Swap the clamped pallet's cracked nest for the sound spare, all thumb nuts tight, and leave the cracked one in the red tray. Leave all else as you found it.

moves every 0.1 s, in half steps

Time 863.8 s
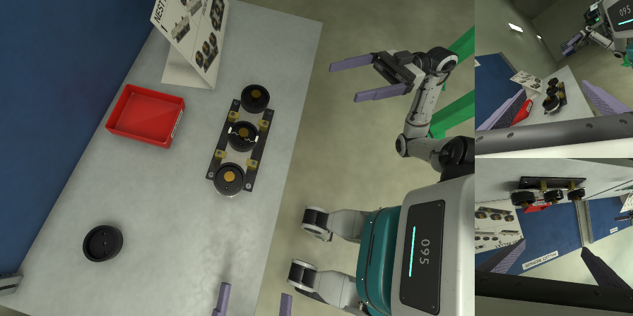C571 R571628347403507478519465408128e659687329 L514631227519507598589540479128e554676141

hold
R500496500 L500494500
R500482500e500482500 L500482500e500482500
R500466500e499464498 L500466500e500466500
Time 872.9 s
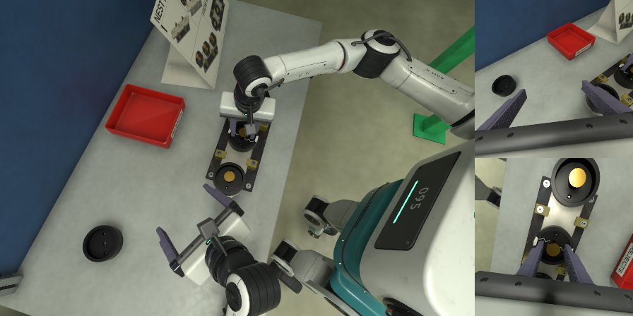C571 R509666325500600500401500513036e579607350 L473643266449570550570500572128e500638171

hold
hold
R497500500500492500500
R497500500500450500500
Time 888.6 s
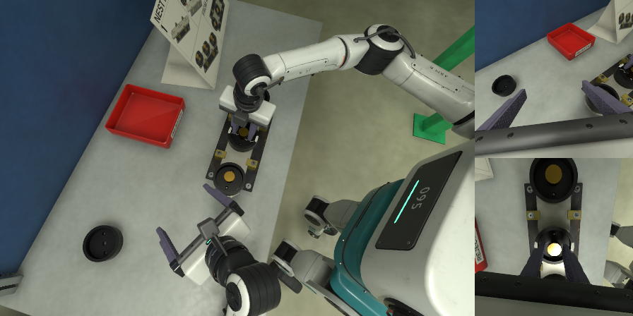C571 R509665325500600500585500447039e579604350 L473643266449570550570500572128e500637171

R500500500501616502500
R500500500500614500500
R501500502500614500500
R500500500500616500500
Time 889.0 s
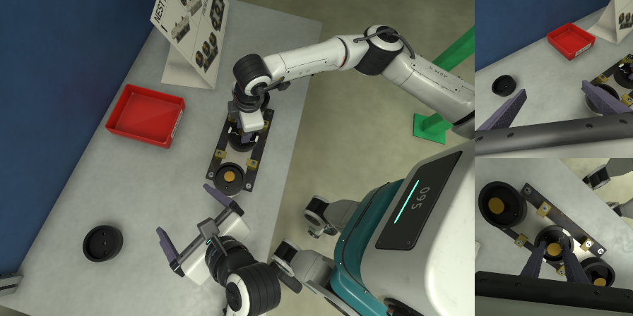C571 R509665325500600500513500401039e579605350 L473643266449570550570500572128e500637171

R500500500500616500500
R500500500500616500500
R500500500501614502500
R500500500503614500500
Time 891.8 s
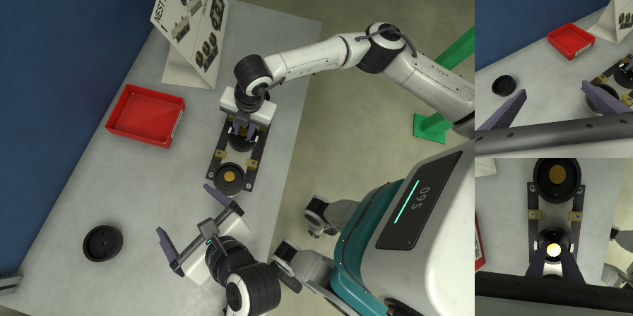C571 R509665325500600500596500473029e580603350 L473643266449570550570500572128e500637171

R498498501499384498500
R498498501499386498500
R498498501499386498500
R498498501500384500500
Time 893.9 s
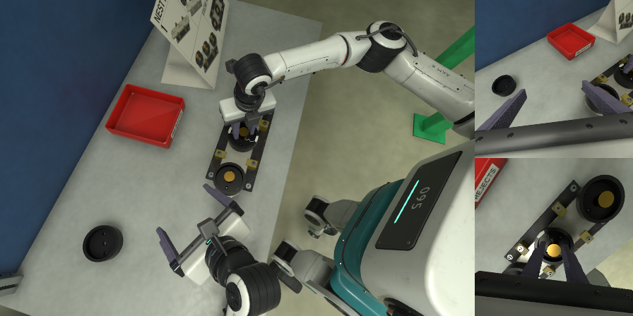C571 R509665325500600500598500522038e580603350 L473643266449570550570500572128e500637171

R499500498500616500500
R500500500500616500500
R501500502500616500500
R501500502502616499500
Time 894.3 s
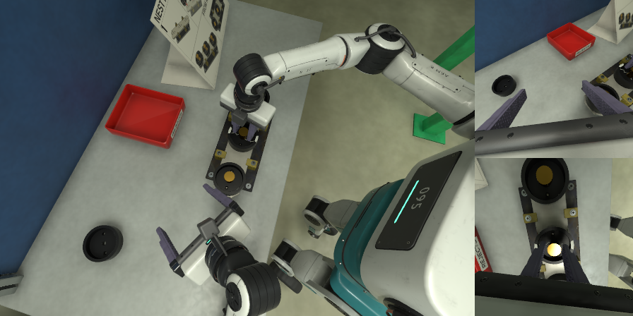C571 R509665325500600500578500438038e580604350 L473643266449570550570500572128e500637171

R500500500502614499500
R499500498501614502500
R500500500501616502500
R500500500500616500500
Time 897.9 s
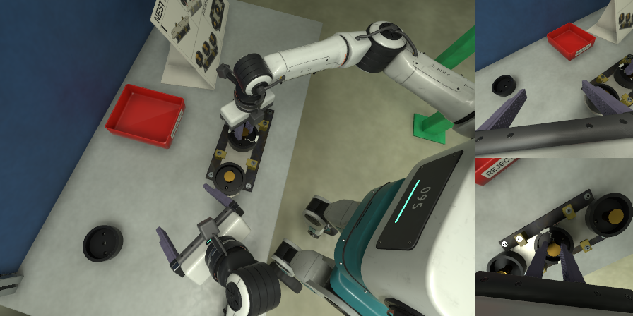C571 R509665325500600500574500567029e580603350 L473643266449570550570500572128e500637170

R500494500500386500500
R500496500499384498500
R500498500499392498500
R499498498500434500500
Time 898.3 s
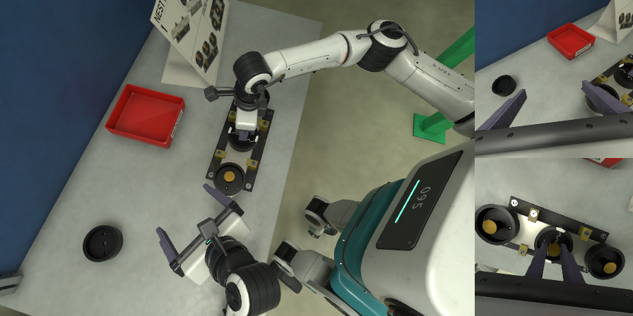C571 R509664325500600500503500600029e580602350 L473643266449570550570500572128e500637170

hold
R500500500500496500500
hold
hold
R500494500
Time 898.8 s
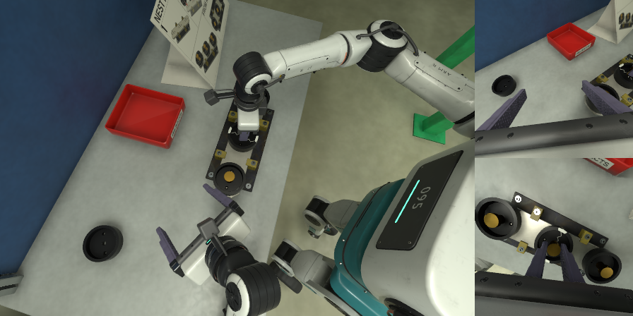C571 R509664325500600500498500600029e580602350 L473643266449570550570500572128e500637170

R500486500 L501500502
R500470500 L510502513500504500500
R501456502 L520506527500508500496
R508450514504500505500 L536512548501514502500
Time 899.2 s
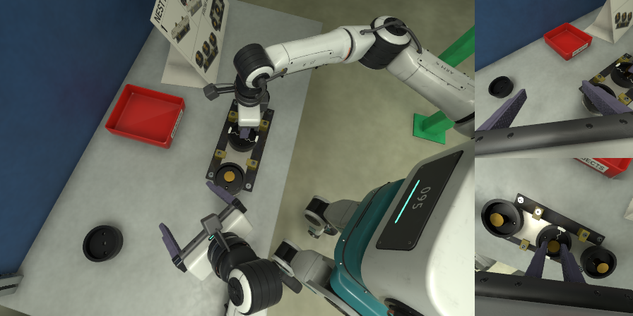C571 R509658325500600500498500600030e579599350 L476644269451570551572500569128e500638173

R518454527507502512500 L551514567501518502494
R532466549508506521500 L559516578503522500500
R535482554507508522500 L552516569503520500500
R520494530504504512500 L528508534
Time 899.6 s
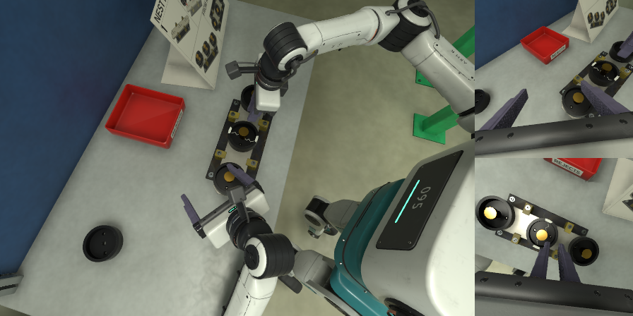C571 R514650333488599505502495600019e592596361 L486647283458569558581499559122e498644186

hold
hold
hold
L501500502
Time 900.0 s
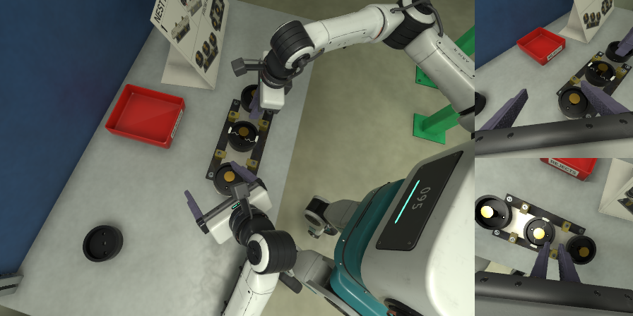C571 R515650335485599506503494600019e593596361 L488647285459569559582499557122e498644186

hold
hold
R498502497499506498505 L492498489500498500500
R496504495499512498511 L482496476500494500500
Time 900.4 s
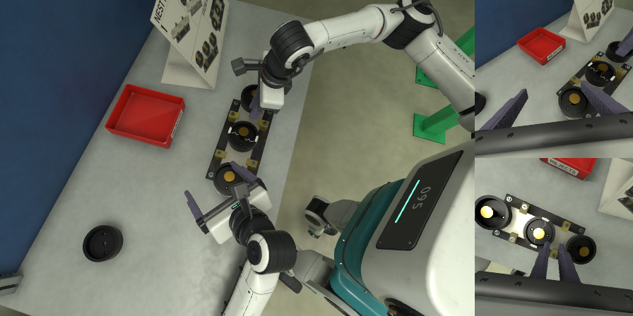C571 R515650335486599506504494600019e592596361 L487647284458569559581499558122e498644185

R493506488498520497500 L466494458499488498500
R491510484495528494516 L454492442497484500500
R490512483494534495500 L449490436497482500500
R487512482494536495505 L451490439497484500500
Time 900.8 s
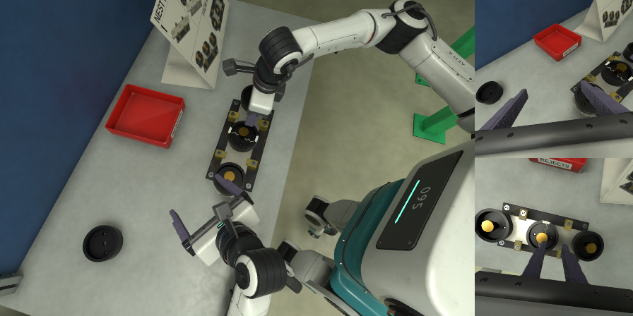C571 R513652332491599505524497597035e588596358 L478645273453570553575499567122e499640175

R488512481495536494500 L462492453497488500500
R488512481495536494504 L474496469499492498500
R488512481494534495500 L488500484500494500500
R488512481494532495500
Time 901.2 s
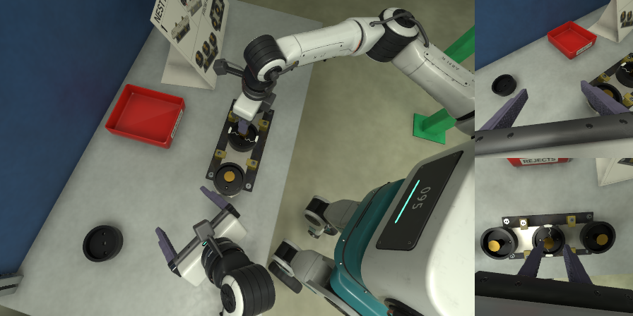C571 R511655327497600503550499587044e582597353 L472644265450571550570499572122e501636168

R489518486496526495500 L500500500
R493526490498520497500
R496532495497510500500
R499536498
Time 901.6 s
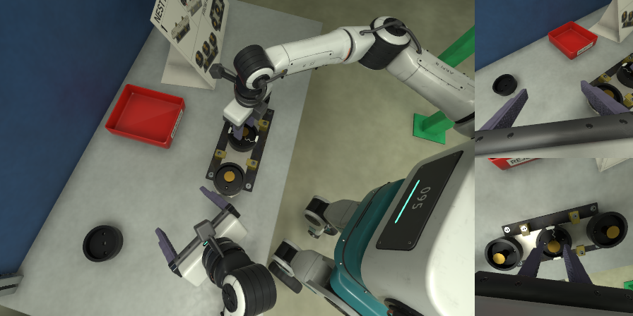C571 R509660325500600500562500578044e579600350 L472644265449571549570500572122e501636168

R500528500500500500500
R500518500
R500508500
R500502500
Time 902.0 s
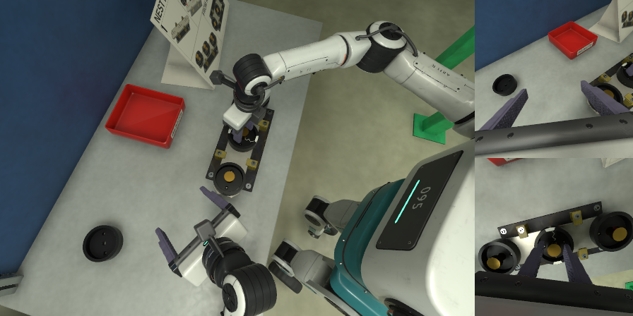C571 R509665325500600500563500578044e579602350 L472644265449571549570500572122e501636168

hold
hold
R500500500500500500475
hold
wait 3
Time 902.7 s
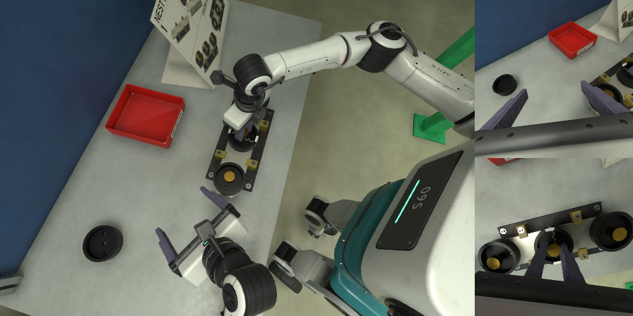C571 R509665325500600500563500578029e580602350 L472644265449571549570500572122e501636168

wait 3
R499498498
R499494498
R499494498500480500500
R499492498500442500500
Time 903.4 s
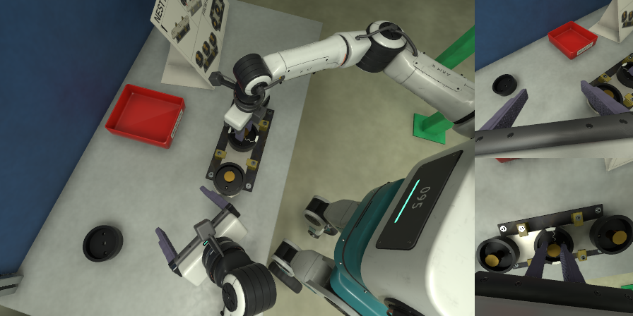C571 R509665325500600500553500585030e580602350 L472644265449571549570500572122e501636168

R499492498500416500500
R500494500500408500500
R500500500500430500500
R500502500500468500500
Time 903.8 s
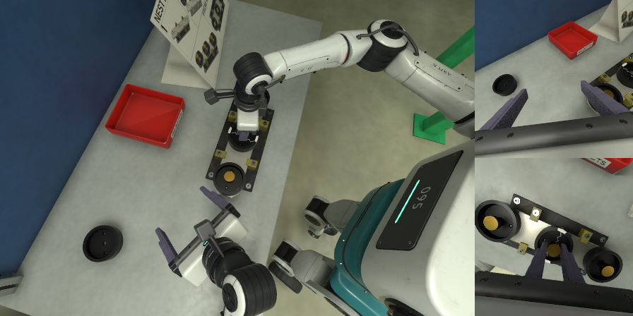C571 R509664325500600500502500600029e580602350 L472644265449571549570500572122e501636168

R500500500500492500500
hold
hold
R500494500
R500486500 L501500502
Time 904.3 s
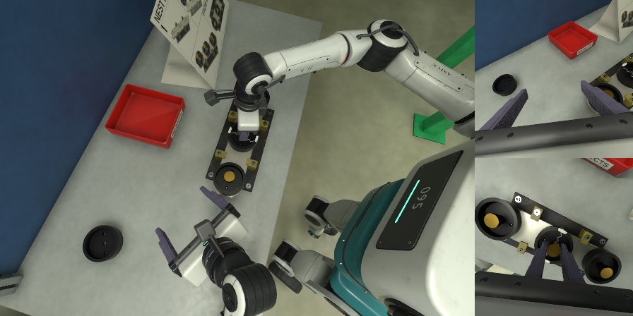C571 R509664325500600500498500600029e580601350 L472644265449571549570500572122e501636168

R500470500 L510502513500504500500
R501458502501500502500 L520506527500508500500
R508450514502502506500 L537508550501514502500
R519452528504504512500 L553512567504520502500
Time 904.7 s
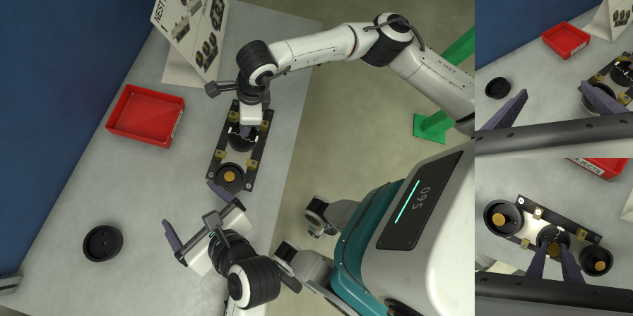C571 R509655326498600501498499600029e581597352 L477646271452570553574500567122e500639174

R532466549507506520500 L562514579504522502500
R543480563510508527500 L564516582503524500497
R547486572513508530500 L565516583503524500500
R549488575513508530500 L565516583504524502500
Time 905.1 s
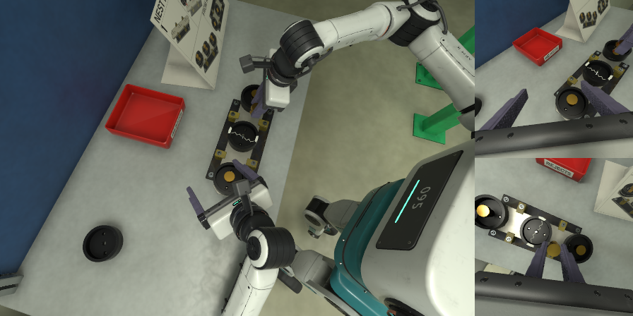C571 R518649339478597510505491599029e599596365 L491649290462569562585499553122e499646189

R551488574511508532500 L565516583504524502500
R551486574511508532500 L566516581503524500500
R551486574513510530500 L563516577503522500500
R548486574513510530500 L559514571504520502500
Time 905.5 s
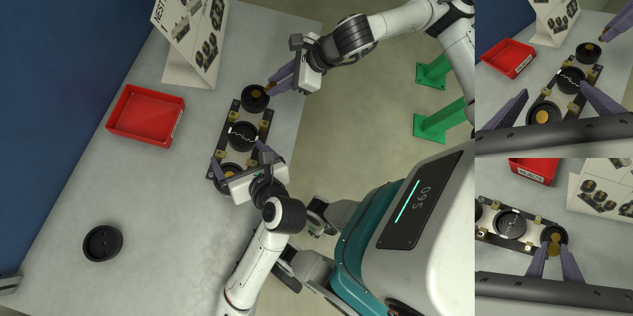C571 R529647356456587521515484598029e626599374 L505653308472567569593500538119e500650204

R547488572513508530500 L544510552503516500500
R545488566512508529500 L528506534501512502500
R536488548508506521500 L512502516
R523492530505504514500 L502500503
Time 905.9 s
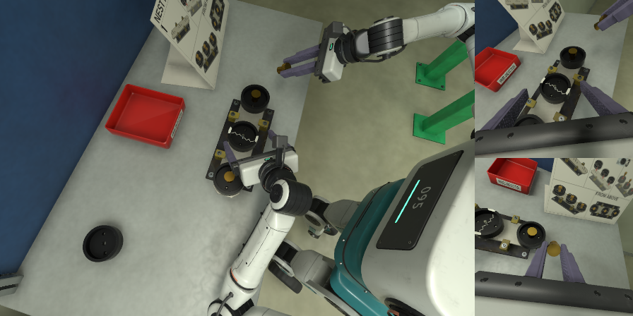C571 R539644370440574531524480595029e649603374 L512654316477566572596501529119e502652211

R509496516
R502498506501502502500
hold
hold
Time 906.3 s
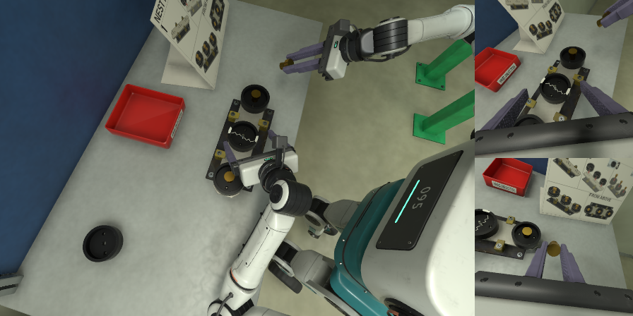C571 R540643372438572533526480594029e652603374 L512654316478566572596500529119e502652210

L499508506500500500495
L496518511500500500492
L494532519
L492544526
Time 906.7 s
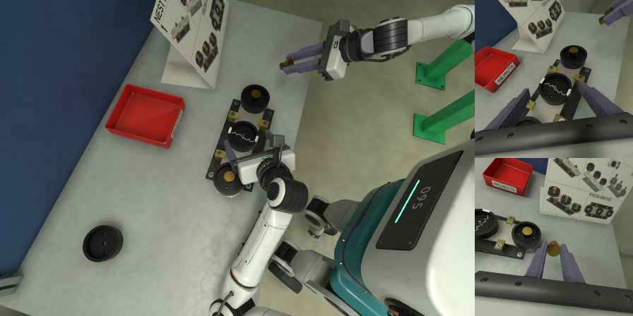C571 R540643372438572533526480594029e652603374 L511658319478566572596500529111e503653210

L492546529
L490540527502500499500
L492530523
L494520519500500500500
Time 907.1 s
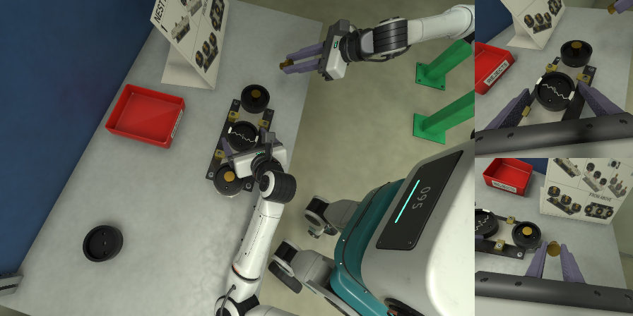C571 R540643372439572533526480594029e652603374 L509667325478566572596500529111e505656211

L496514515
L497508510
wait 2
L500500500500500500470
hold
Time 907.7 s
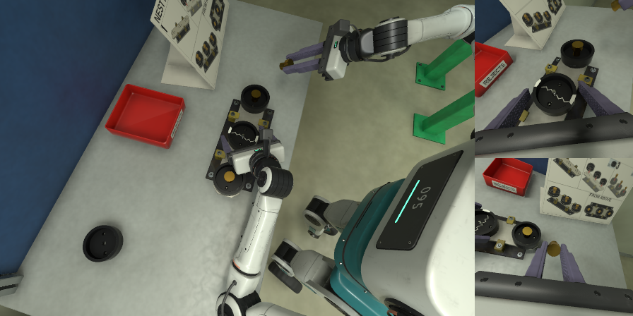C571 R540643372438572533526480594029e652603374 L509669327478566572596500529111e506656212

hold
hold
hold
hold
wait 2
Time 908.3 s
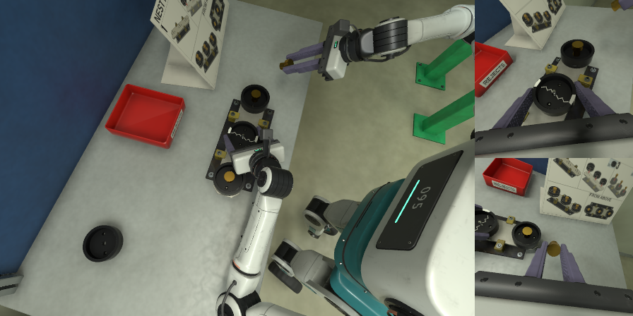C571 R540643372438572533526480594029e652603374 L509669327478566572596500529094e506656212

L500494500
L500484500
L500470500
L500458500
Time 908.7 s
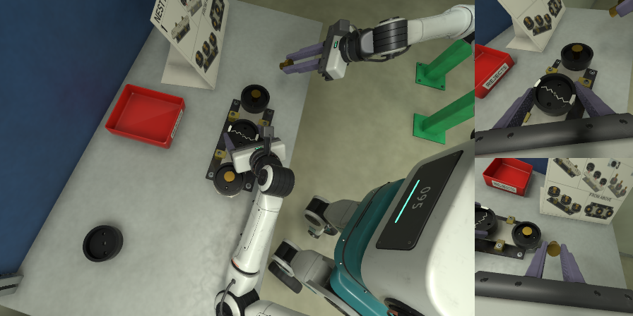C571 R540643372439572533526480594029e652603374 L509666327478566572596500529094e505655214

L494448502500498500500
L482442503500494500500
L459454508500486500500
L434470515500480500500
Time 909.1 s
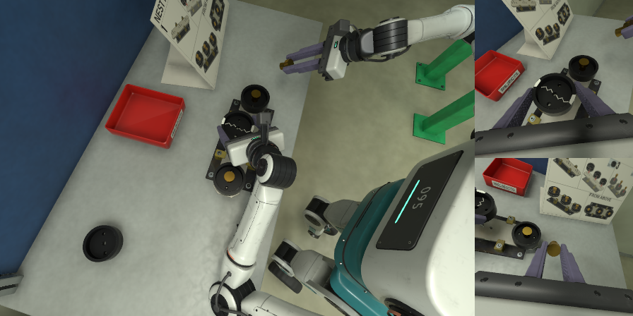C571 R540643372438572533526480594029e652603374 L502655328473566570593500536094e502650220

L411484522501472502500
L398496524501466502500
L394502525501466502500e492476529
L392504523501466502500e477454522
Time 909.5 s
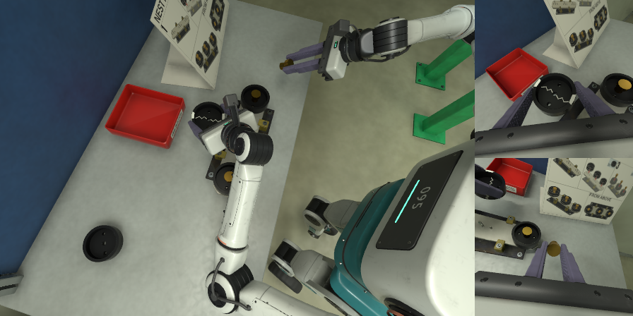C571 R540644372439572533526480594029e652603374 L479654334457567561581500558094e501645226

L394510522501466502500e470440520
L394516522502466499500e474436525
L396520521502466499500e481436534
L398520521501466502500e490434543
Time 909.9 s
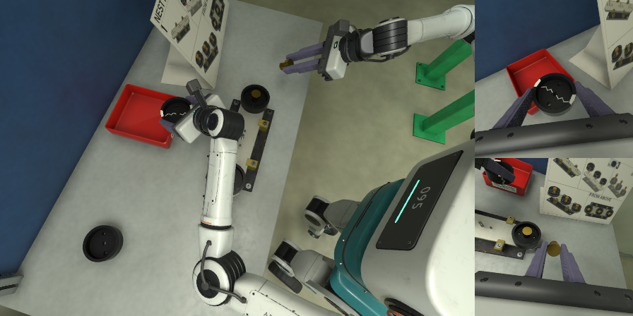C571 R540644372439572533526480594029e652603374 L456658339442567547563500577094e495632232

L400520520501466502500e500436553
L409518519501470502500e510440560
L431512512501478502500e513454550
L456504508501486502500e514470535
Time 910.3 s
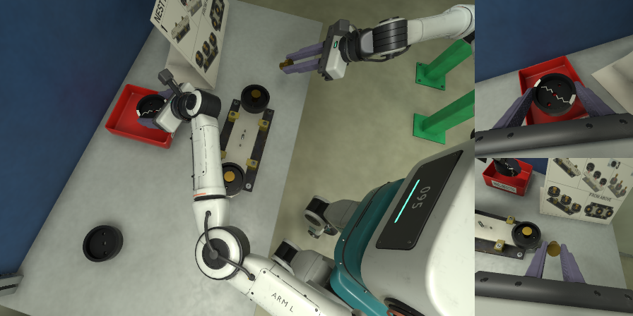C571 R540644372439572533526480594029e652603374 L439662342434566535546500589094e497619244

L480502503e506484518
L496500501500498500500
L499500498
hold
L500500500
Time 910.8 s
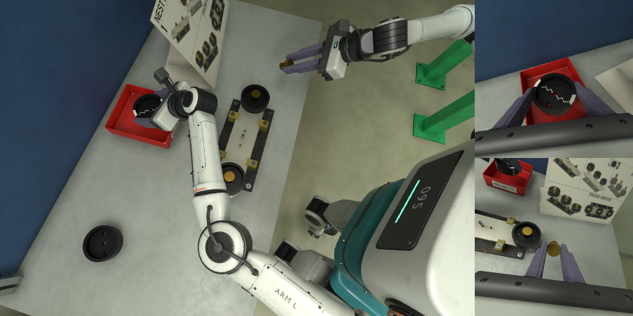C571 R540644372438572533526480594029e652603374 L437662343433566533545500590094e498617247

L502510499
L504524499e500504500
L504542499e501506502
L504552499
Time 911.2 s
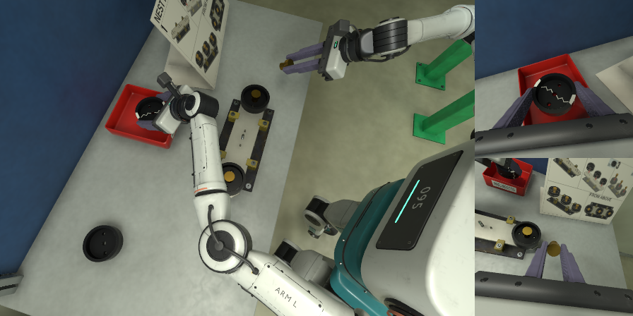C571 R540644372439572533526480594029e652603374 L437667343433566533544500590094e498618247

L507554500
L506544501e506514505
L503526500e504500505
L500512500500500500511e501496502
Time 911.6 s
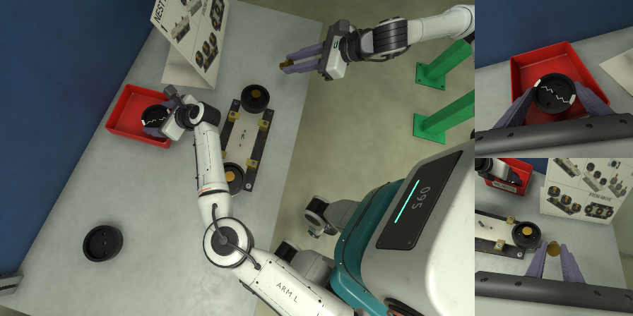C571 R540644372439572533526480594029e652603374 L438677343433566533544500590094e500621248

Le500496500
L502500499500500500500
hold
hold
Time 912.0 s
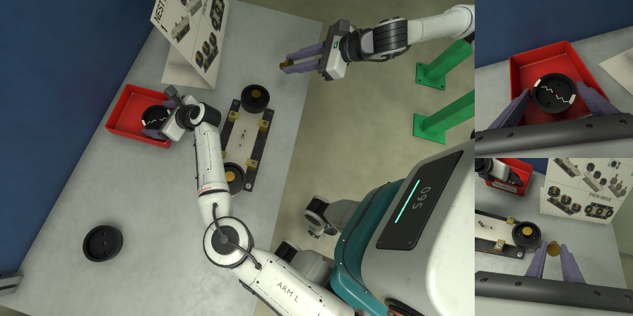C571 R540643372438572533526480594029e652603374 L438677343433566534545500590105e500620248

L500502500
hold
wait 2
L503486498
L508468497
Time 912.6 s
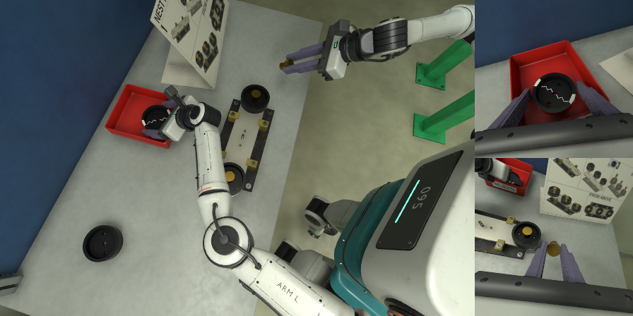C571 R540644372438572533526480594029e652603374 L439677343433566533545500590105e499620247

L512444493
L516428488
L510434470
L503450450499502498500
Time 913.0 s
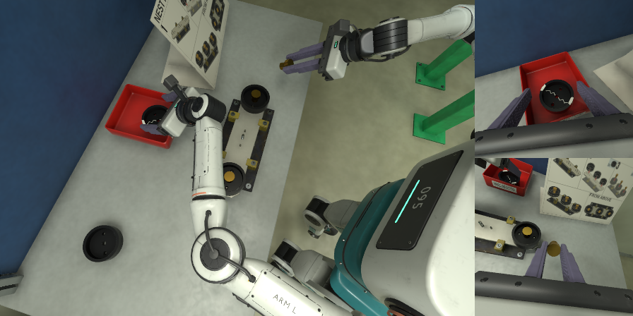C571 R540643372438572532526480594029e652603374 L442663339433566534545500589105e494614242

L490472427
L481492409498502497500
L477504400498502497500
L476506398498502497511
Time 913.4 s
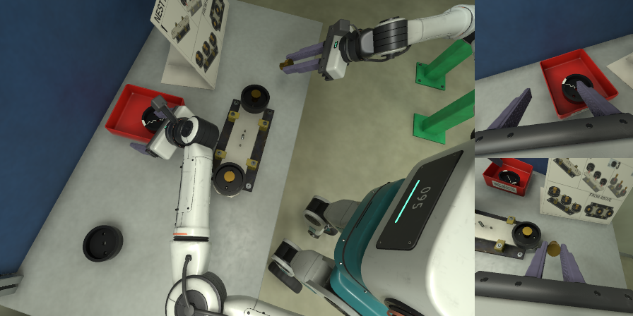C571 R540643372438572532526480594029e652603374 L438659320434567534546500589105e486613222

L477506397498504497500
L476506395498504497516e490492397
L476506398498502494500e498490401
L476506398496502495500e505488404
